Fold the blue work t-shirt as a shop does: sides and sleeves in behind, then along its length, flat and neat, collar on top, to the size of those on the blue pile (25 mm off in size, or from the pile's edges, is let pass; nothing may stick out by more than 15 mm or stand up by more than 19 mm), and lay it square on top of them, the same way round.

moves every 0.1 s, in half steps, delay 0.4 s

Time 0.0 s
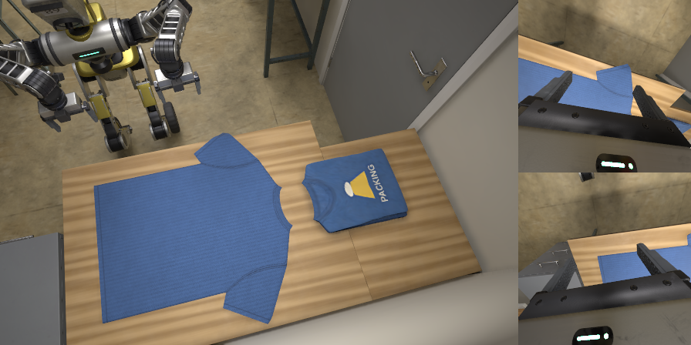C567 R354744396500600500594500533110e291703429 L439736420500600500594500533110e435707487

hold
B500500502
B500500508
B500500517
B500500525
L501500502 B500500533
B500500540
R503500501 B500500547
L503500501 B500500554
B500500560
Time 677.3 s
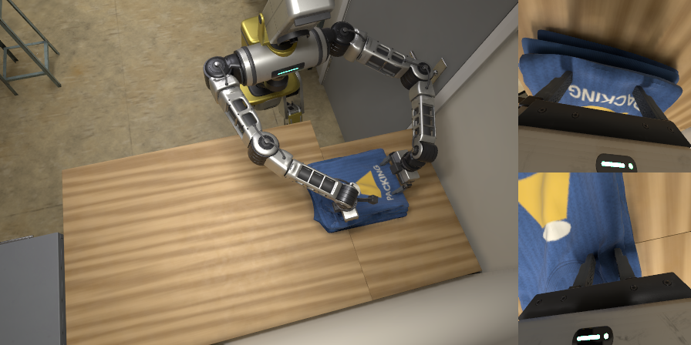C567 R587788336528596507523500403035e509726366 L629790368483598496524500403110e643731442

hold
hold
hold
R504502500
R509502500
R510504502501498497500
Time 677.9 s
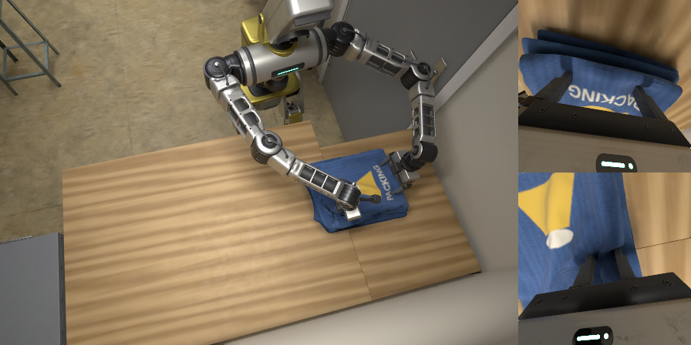C567 R590788337530595507523500403035e511726368 L629790368483598496524500403110e643731442

R512504501
R512502501501500497500
R514500503500500496500
R514502503
R517502504501500497500
R519502505502500495500
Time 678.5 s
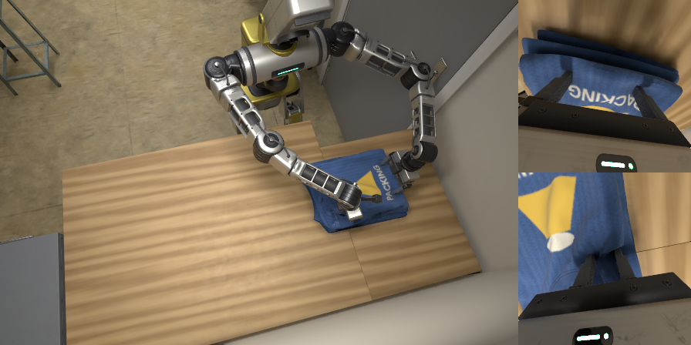C567 R591789337531595508524500403035e513727369 L629790368483598496524500403110e643731442

R519502503502500495500
R519502503500500496500
R517500504500500496500
R512498501500500496500
R506494499
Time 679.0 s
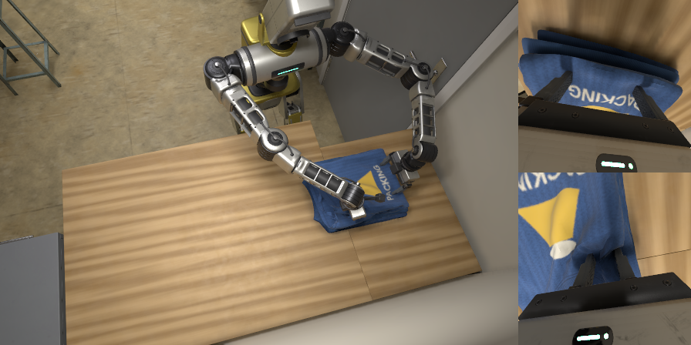C567 R596789338535593509524500403035e516728372 L629790368483598496524500403110e643731442

R502478499
R499462498
R495458498
R495462498
R490470498501500502500
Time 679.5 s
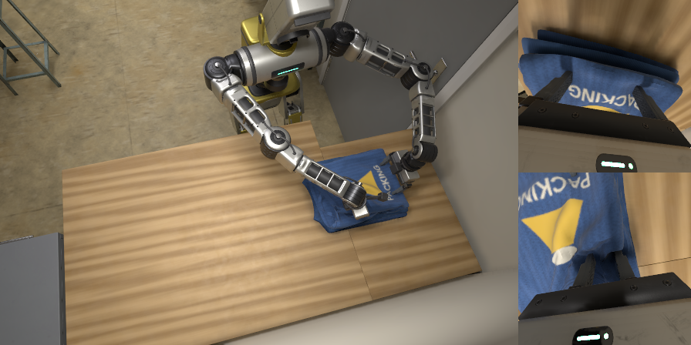C567 R599788339538592509524500403035e517728372 L629790368483598496524500403110e643731442

R486478497
R481482495500500504500
R475482493499500507500
R471486493499500507500
R468488492499500507500e478480485
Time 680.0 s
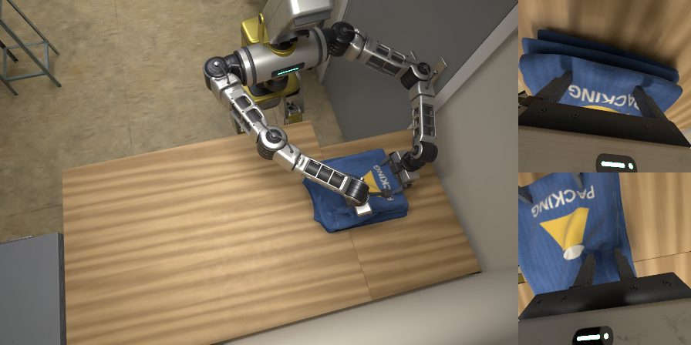C567 R597777339537592509524500403035e513722369 L629790368483598496524500403110e643731442

R467490490498500510500e476476491
R466492493498500510500 Le500504500
R467494495499500507500
R468498492499500507500
R471496493499500507500e483482492
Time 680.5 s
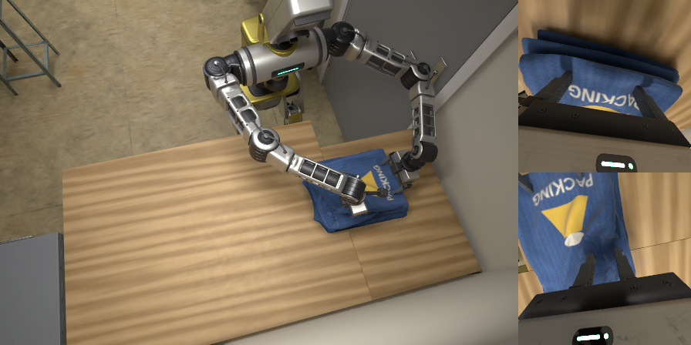C567 R590773337533594508524500403035e508718366 L629790368483598496524500403110e643731442

R473500494500500509500
R485500496
hold
hold
hold
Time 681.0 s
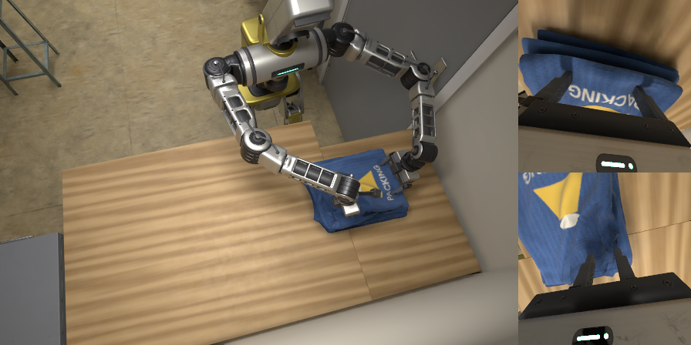C567 R580771335525597506524500403035e501714363 L629790368483598496524500403110e643731442

hold
R499510498498500501491
R497518497499500503480
R497522497
R497522497499498503492
R497524497
R497524497499500503495
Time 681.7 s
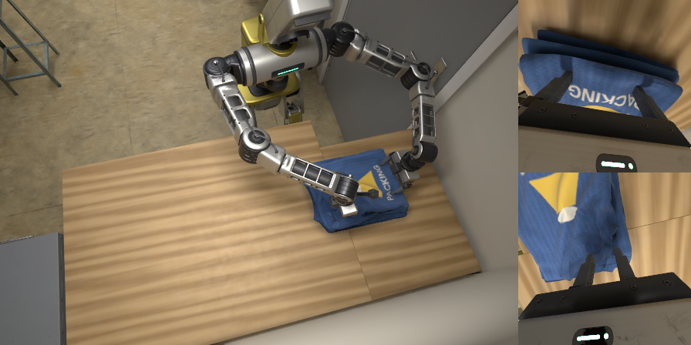C567 R579773335523597505524499403018e501715363 L629790368483598496524500403110e643732442

R497524497
R497524499501500502500
R499524498
R499524498
R500526500
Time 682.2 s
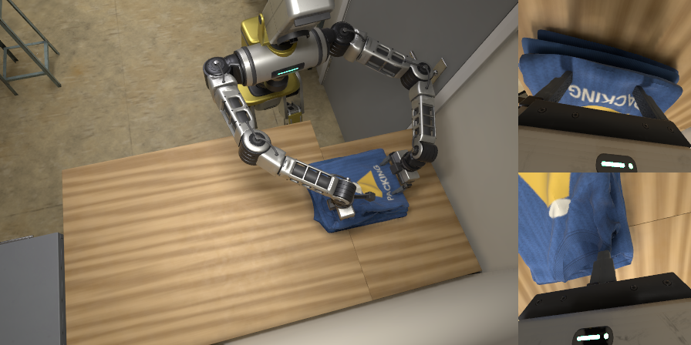C567 R578778334521598505524499403000e501717363 L629790368483598496524500403110e643731442

R500528500
R502524499
R502520499
R499514498
R497508497
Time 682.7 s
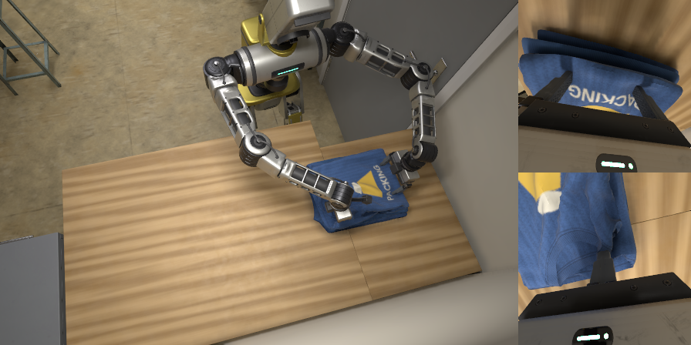C567 R577785334520598505524500403000e502721363 L629790368483598496524500403110e643731442

R489504496
R482504495499500503500
R476502491
R474500492
R474500490499500503500
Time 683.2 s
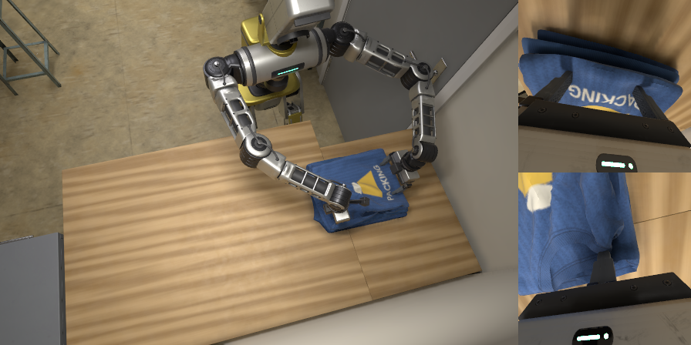C567 R576789334520598505524500403000e501723362 L629790368483598496524500403110e643731442

R474502492
R474502492501500502500
R471502489501500502500
R474502490
R476502491
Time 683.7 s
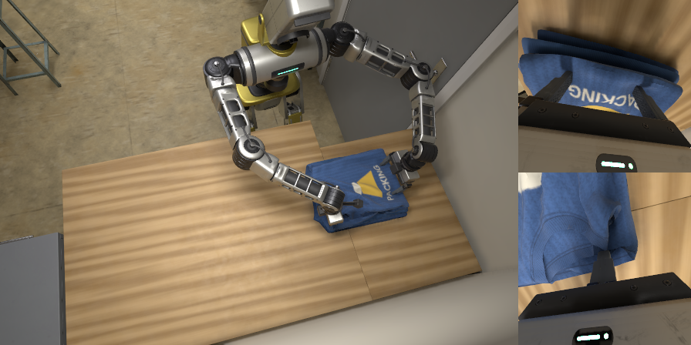C567 R570789332518598504524499403000e495721360 L629790368483598496524500403110e643731442

R484500494499500503500
R489498496
R497488499
R499476498
R502464499
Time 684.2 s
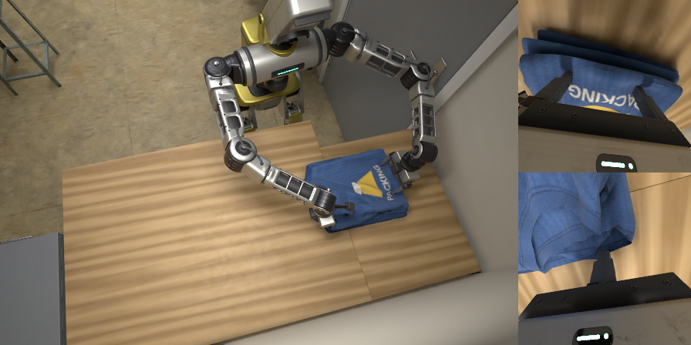C567 R563790330518598504524500403000e490721359 L629790368483598496524500403110e643731442

R502460499
R502464499
R503470501502500499510
R507474501501500497509
R512476503501500497518
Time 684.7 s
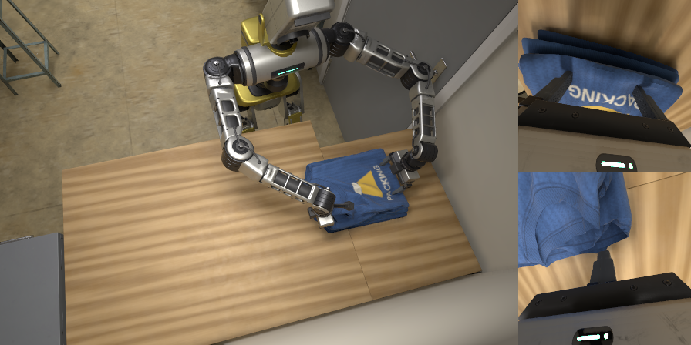C567 R562785329517599504524499403000e489718358 L629790368483598496524500403110e643731442

R518480505
R522480506501500497513
R524482505
R524484505500500496511
R525486507500500496500
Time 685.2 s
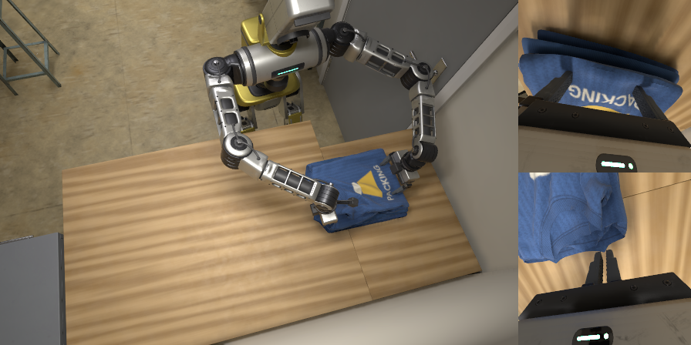C567 R564775330518598504524500403018e490714359 L629790368483598496524500403110e643731442

R525488507500500496510
R524490505501500497500
R519492505503500497500
R512496503
hold
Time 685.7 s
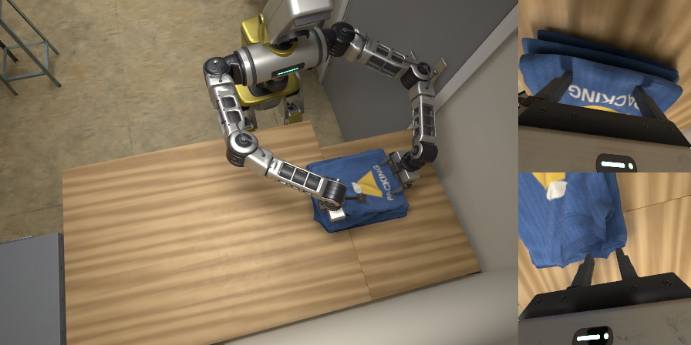C567 R570771332522598505524499403050e494713360 L629790368483598496524500403110e643731442

R502500499
hold
hold
hold
R501502497502506499500
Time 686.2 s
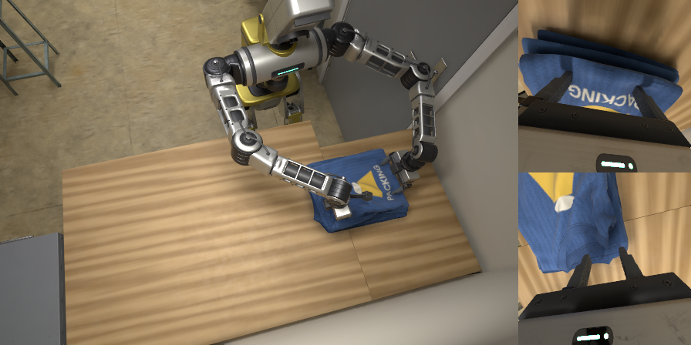C567 R573769332523597506524500403050e496713361 L629790368483598496524500403110e643731442

R501504497503514497500
R501504497507518495500
R500504496508520494500
R500504496508522494500
R501506497508522494497
R500506496510524493500
R500506496510526493500
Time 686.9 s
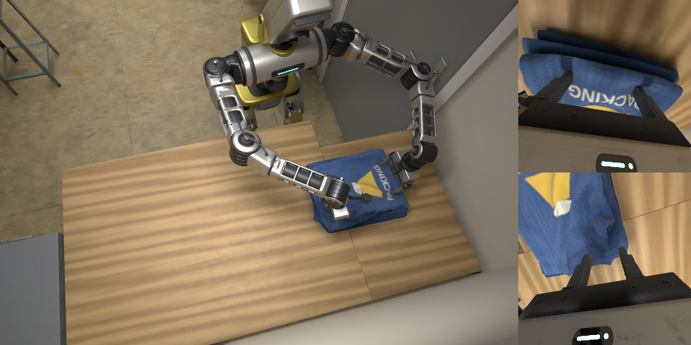C567 R573769332526596506516502401050e494713360 L629790368483598496524500403110e643731442

R502506495512528493500
R502506495514528492500e483504496
R502506495516528491500
R500506496516530493497
R500506496516532493500
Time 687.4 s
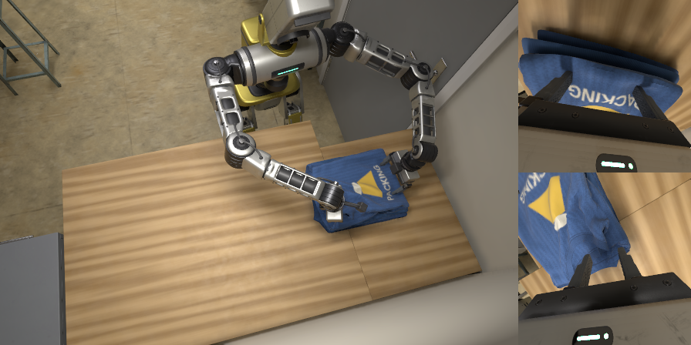C567 R573771331533594508494510401047e490715359 L629790368483598496524500403110e643731442

R502506495516530493500
R501508493518530492500
R501508493520530491500
R500506496521530493500
R500506496521530493500
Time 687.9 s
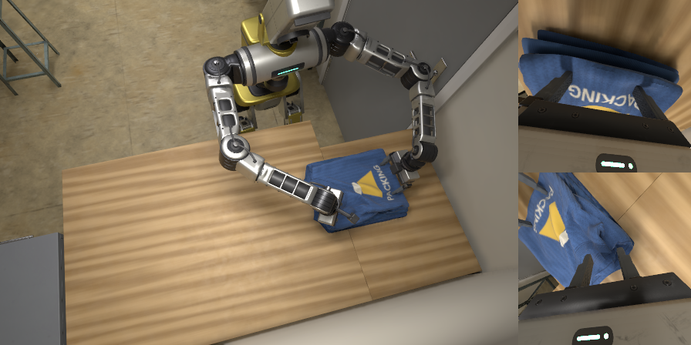C567 R573772330543590510468526409044e486717358 L629790368483598496524500403110e643731442

R502506495521528493500
R501506493521528493497
R499506494519526494500
R500508496519524494500
R502506495521524493500
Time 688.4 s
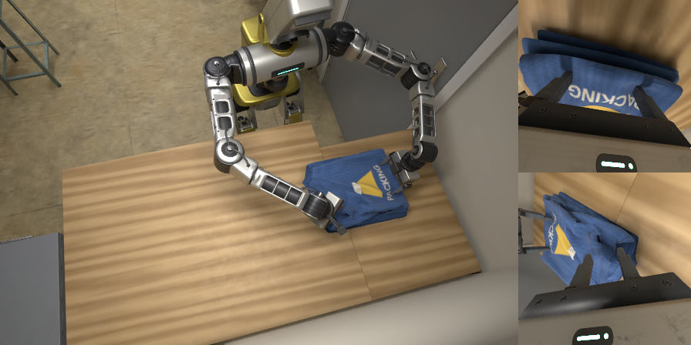C567 R573774329553584513447545428044e482720357 L629790368483598496524500403110e643731442

R502506495520522496500
R500506496518520496500
R500504496517518495500
R501504497517516495500
R501504497516516497500
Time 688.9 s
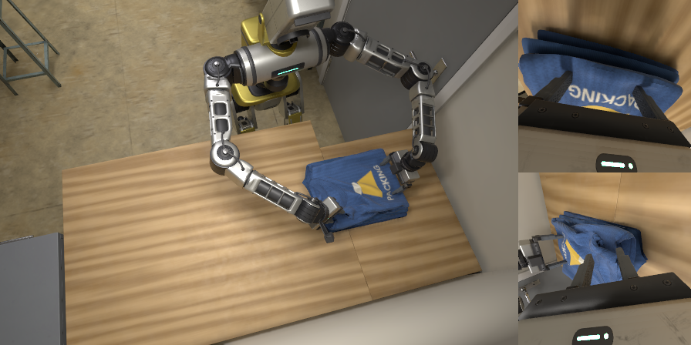C567 R573775327561578515435560453041e479724357 L629790368483598496524500403110e643731442

R501504497514514498500
R500504496512510497500
R500504496505506498500
hold
hold
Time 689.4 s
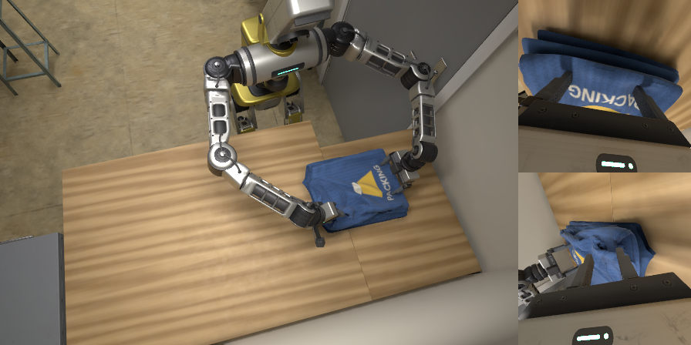C567 R573776326567572516431569477041e477726357 L629790368483598496524500403110e643731442

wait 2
R509504500501500497500
R519508503502500495500
R525512502504500494500
R527512501503500492503
R528512503502500490500
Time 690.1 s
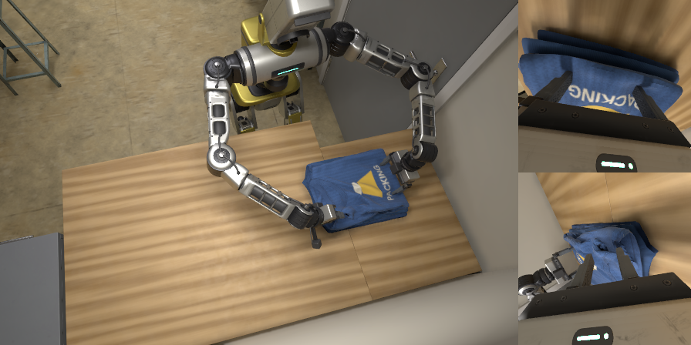C567 R573777326569571516432571483041e477728357 L629790368483598496524500403110e643731442

R528514503502500490500
R529512502501502493500
R529514502502502495500
R528512503
R524512505
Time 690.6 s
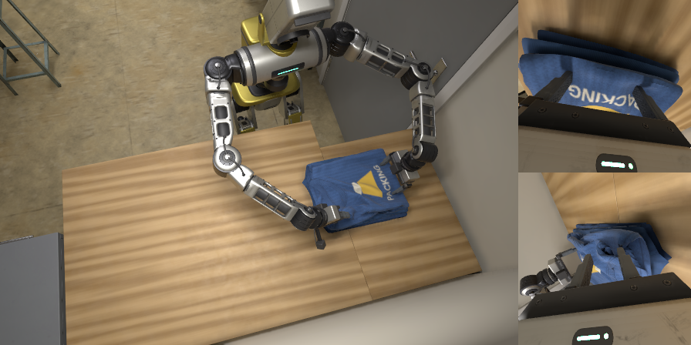C567 R580779327574565518437576485044e482733358 L629790368483598496524500403110e643731442

R524508505
R522508506
R519508505
R518508505
R515506504
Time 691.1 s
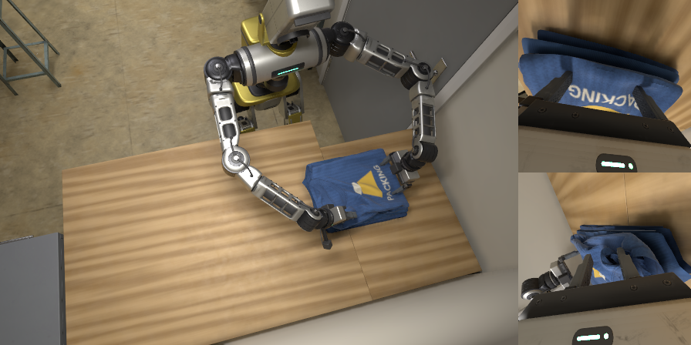C567 R587782328576562519440579486044e487736359 L629790368483598496524500403110e643731442

R512506503
R508504503
R508504503
R505502502
hold
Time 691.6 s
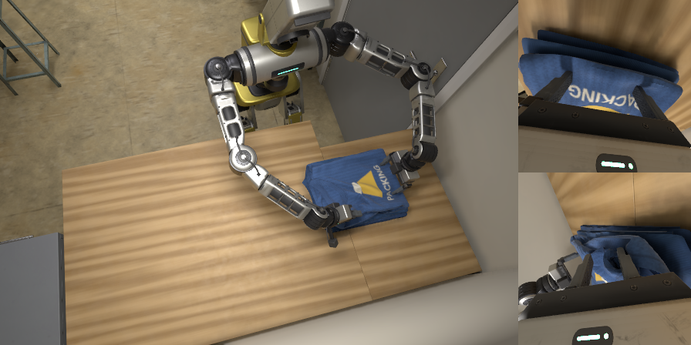C567 R592784330576562519440578486044e493737361 L629790368483598496524500403110e643731442

hold
hold
hold
R502502499499500498493
R502502499499498498483
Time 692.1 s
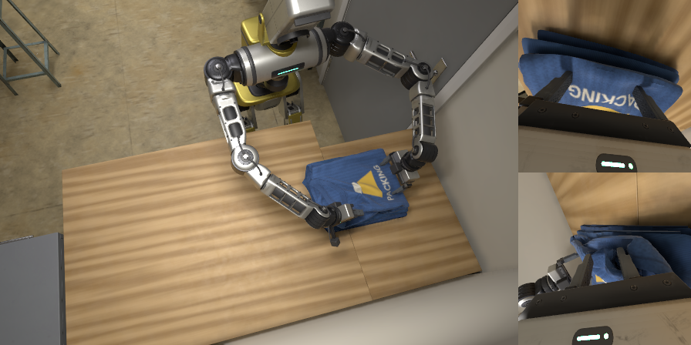C567 R593784330576562519440578486044e494737361 L629790368483598496524500403110e643731442

hold
R502502499500500500489
hold
R502502499500500500492
hold
R502502499500500500495
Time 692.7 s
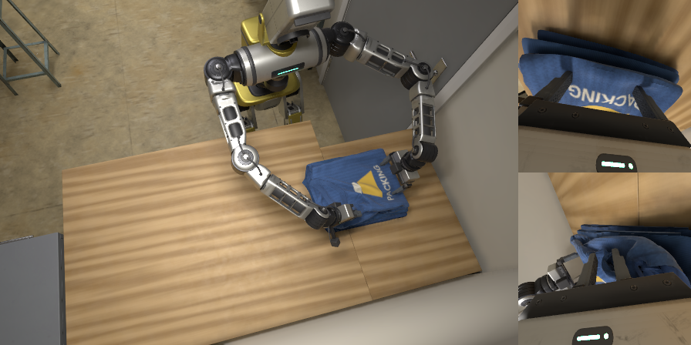C567 R593784330577561519440579485016e494737362 L629790368483598496524500403110e643731442

hold
hold
hold
hold
hold
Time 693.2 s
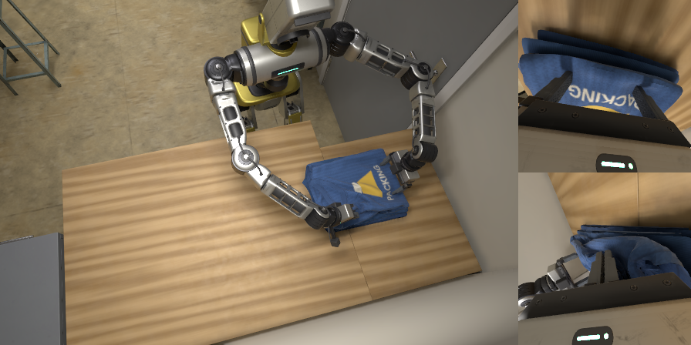C567 R593785330577561519440579485003e494737362 L629790368483598496524500403110e643731442

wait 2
R497496497
R494492496502502499500
R493490494502504499500
R493490494500506500500
R491488493500506500500
R489488494501506497500
R488488492501506497500
R488490492500508500500
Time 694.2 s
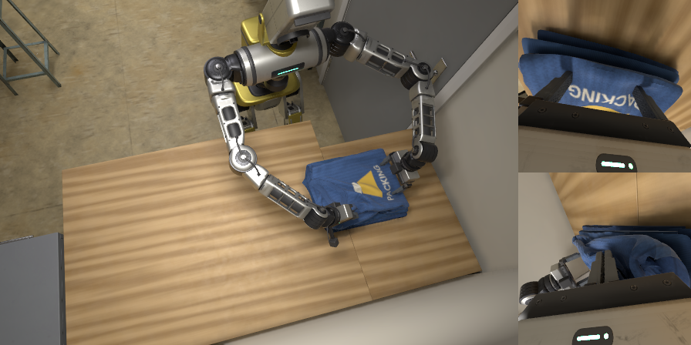C567 R592783329577561517440579487003e492737361 L629790368483598496524500403110e643731442

R485492491500510500500e476484491
R483496490502510499500e474484492
R483498490502510499500e475488493
R483502490500510500500e474494496
R483502490500510500500
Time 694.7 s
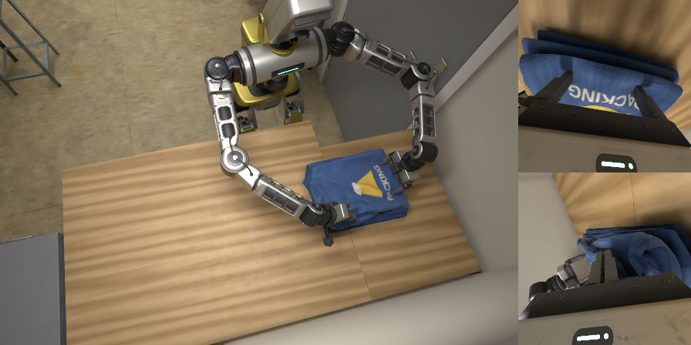C567 R589780328579560512440580491003e486734359 L629790368483598496524500403110e643731442

R483502490500512500500
R482502488499512498500
R483504490501510497500
R483506492502510499500
R484506494500510500500
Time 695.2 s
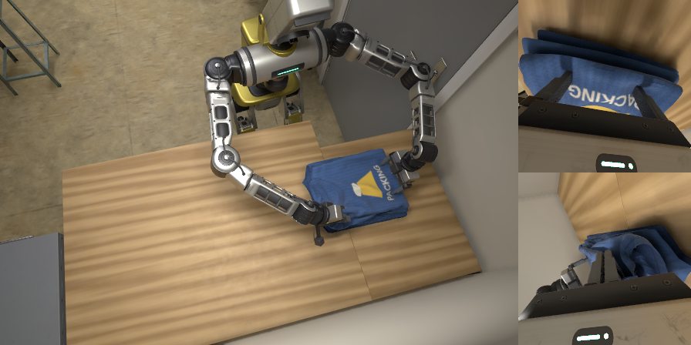C567 R583779325580560503440580498003e478731357 L629790368483598496524500403110e643732442

R486504493500510500500
R489504494500508500500
R493504494
hold
hold
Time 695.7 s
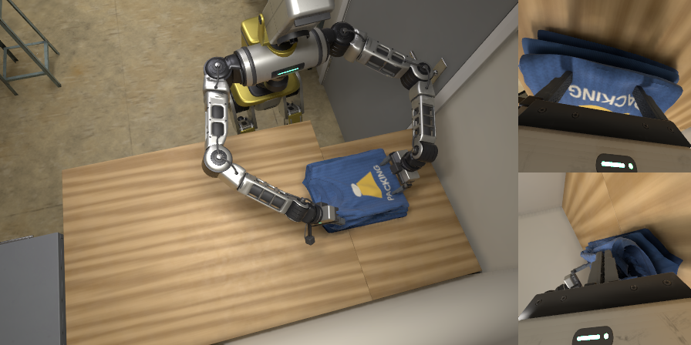C567 R579780323581559496441581503003e473730357 L629790368483598496524500403110e643732442

hold
R499502498
R497502497501502497500
R492502497
R489504496499502498500
R491504493499502498500
R489504494501504497500
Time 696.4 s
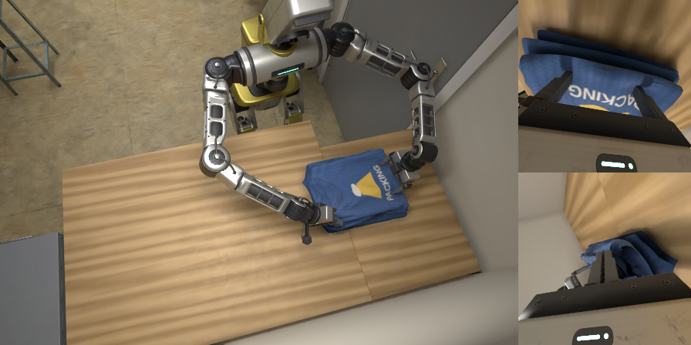C567 R577781322581559494441581504003e471729357 L629790368483598496524500403110e643732442

R489504494
R491504495499502498500
R493504494
R494502496
R495502498502502499500
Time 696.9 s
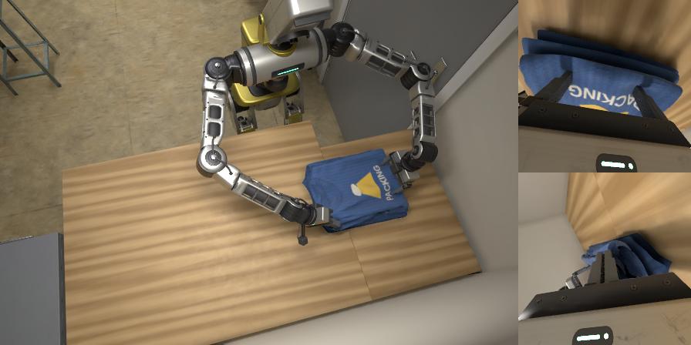C567 R575782321582557492444582506003e468730357 L629790368483598496524500403110e643732442

hold
hold
hold
hold
hold
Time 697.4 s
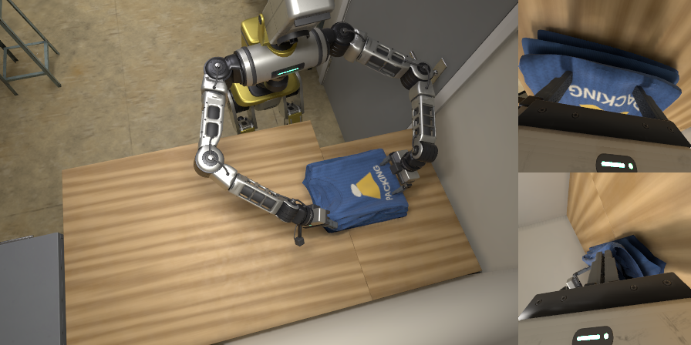C567 R573782320583556491445583507003e466731357 L629790368483598496524500403110e643732442

hold
R502504499
R502508499
R502510499499500498500
R502510499
R501512497
R502512499
R502510499
R502508499499500498500
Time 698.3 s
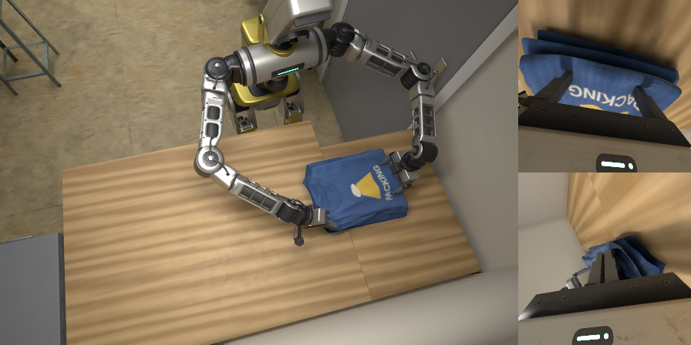C567 R573784320583555491445584506003e466733357 L629790368483598496524500403110e643732442

hold
R499502498500500500500
hold
hold
R502502499500500500510
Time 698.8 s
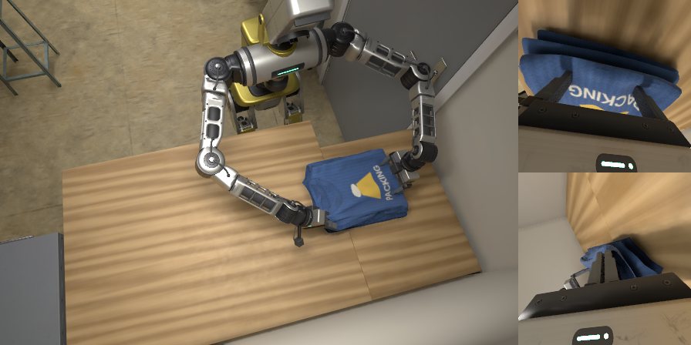C567 R574786320583554491446584506003e467735358 L629790368483598496524500403110e643732442

R504500500500500500507
R506498499
R506496499500500500507
hold
R503498501500500500510
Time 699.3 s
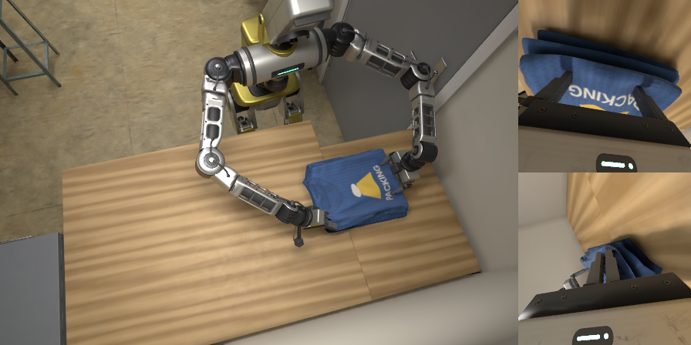C567 R574786320583554491446584506011e467735358 L629790368483598496524500403110e643732442

R504496500
R502496499501500502503
R501496497
R499496498
R494498501
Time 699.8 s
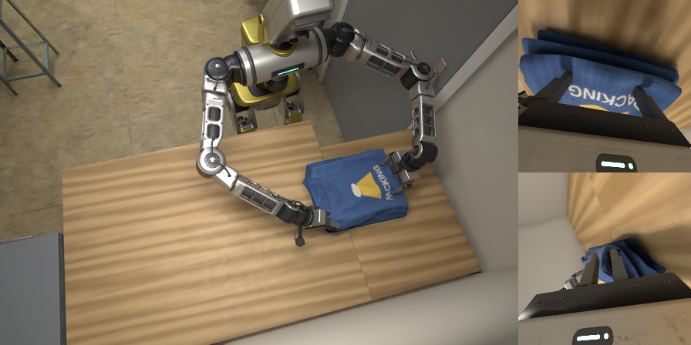C567 R575785320584554491446584506022e468734357 L629790368483598496524500403110e643732442

R487498501500500500504
R483498501
R478498501499500503500
R474498500
R472498501502500504500
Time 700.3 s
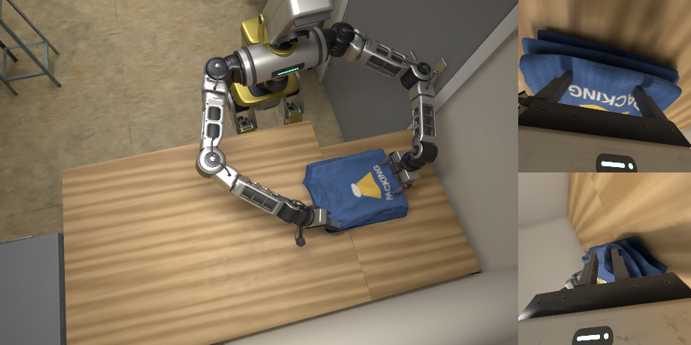C567 R574784320583555491445584506025e467733357 L629790368483598496524500403110e643732442

R472498501
R475498502501500502500
R475500502
R480500500501500502500
R489502500
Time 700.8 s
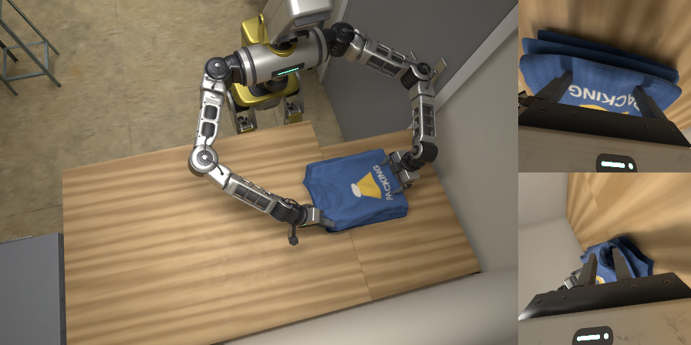C567 R568783321582556491444583506029e462731357 L629790368483598496524500403110e643732442

hold
hold
hold
R498496501501498502500
R496490502503496503500
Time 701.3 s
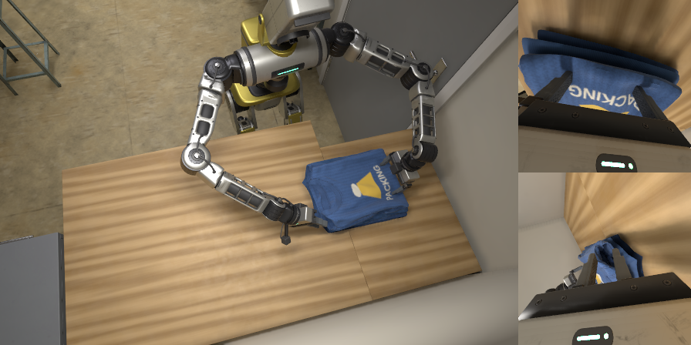C567 R562783321581557491443582506029e456729358 L629790368483598496524500403110e643732442

R496488500504494505500
R494488501504492505500
R495488504504492505500
R495488504504492505500
R497486503505490507500
R497486503503488507500
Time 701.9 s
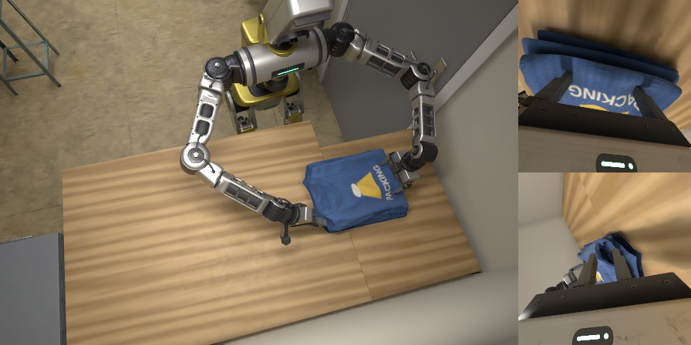C567 R561781321580559494441580506029e456728358 L629790368483598496524500403110e643732442

R497486503502488505500
R497484503502488505500
R496484506501488506500
R496484506501486506500
R499484507498486505500
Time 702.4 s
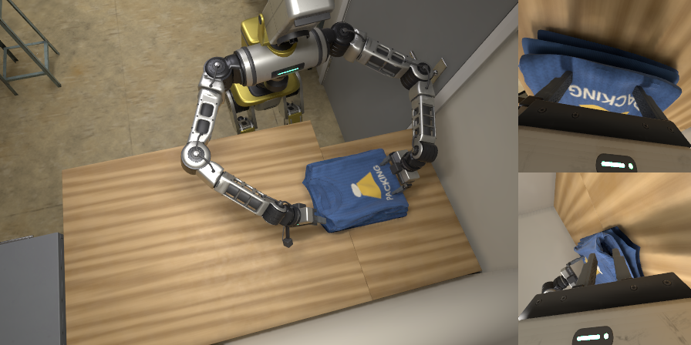C567 R559777323577564505436577503029e458726358 L629790368483598496524500403110e643732442

R499482507496486506500
R499482507493484505500
R499484507493484503500
R499486507488486503500
R500486509486486504500
